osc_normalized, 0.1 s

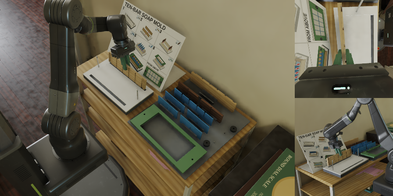R 485 124 811, -8 -30 -95, -99 -5 10, 12. Base. Camera -101 -710 1824, 41 47 -78, 75 -66 0

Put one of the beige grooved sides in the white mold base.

[-0.004, 0.002, -0.013, 0.000, 0.000, 0.000, 1.00, 0.000, 0.000, 0.000]
